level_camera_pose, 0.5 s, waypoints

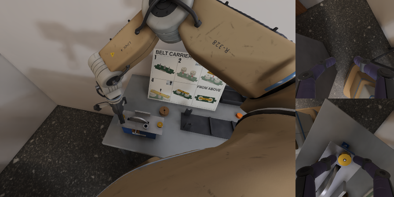R -126 502 269, 0 100 0, -34 0 94, 33, tips 0 -24 146, 0 25 147. L -536 419 12, -27 94 21, 60 0 80, 36, tips 0 27 146, 0 -26 146. Base. Head -29 53. Camera 1439, 0 80 60, 100 0 0
R468625317500600500466500594033t500500500i500500500 L366605253473594521560500580036t500500500i500500500 B500500500 E500500

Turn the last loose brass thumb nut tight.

R468625317500600500466500594007t500519494i500474491 L366605253472594521560500580037 B500500501
